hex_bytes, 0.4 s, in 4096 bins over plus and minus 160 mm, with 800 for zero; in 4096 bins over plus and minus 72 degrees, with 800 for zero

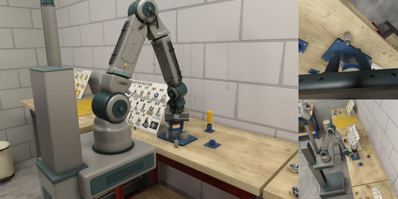R 119 409 1087, 2 94 34, -100 0 4, 36. Base. Camera 500, -1 22 97, 100 3 0

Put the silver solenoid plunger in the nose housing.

82F7F7871800800800ABC800800800
